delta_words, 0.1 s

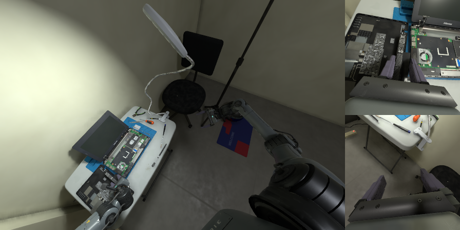R 216 772 418, -70 71 3, -32 -35 88, 94. L -343 809 22, -58 73 37, 55 0 84, 40. Base. Camera 856, 0 85 52, 100 0 0

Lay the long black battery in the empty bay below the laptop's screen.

R left 1 L left 2 up 22 away 11 cw 4 close 10 B500500500
